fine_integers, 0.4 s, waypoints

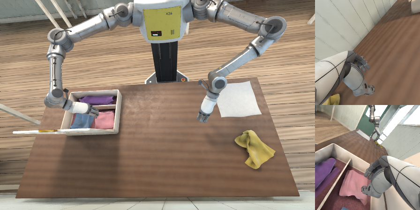R 594 -474 120, 1 12 -99, 15 98 12, 29, tips 15 28 134, 25 73 135, 7 74 135, -11 74 132. L 627 208 102, 0 0 -100, -91 42 0, 53, tips 13 -17 134, 25 -85 135, 6 -86 136, -11 -86 132. Base. Camera 993 12 999, -44 -7 -89, 1 100 -9
59382,-47354,11980,-2358,-31269,-1828,2880,1492,2841,13413,2461,7327,13504,665,7354,13501,-1131,7376,13165,62656,20820,10217,-16915,26458,-5,5266,1299,-1662,13417,2517,-8512,13549,624,-8583,13571,-1143,-8606,13167,0,0,0

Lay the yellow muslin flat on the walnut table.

58533,-45972,15054,-6613,-30721,-648,3999,1435,2290,13413,2463,7905,13506,667,7915,13504,-1133,7954,13168,62643,20792,10255,-16913,26457,-20,5298,1327,-1633,13419,2514,-8532,13550,620,-8592,13569,-1139,-8625,13169,8,-2,-2
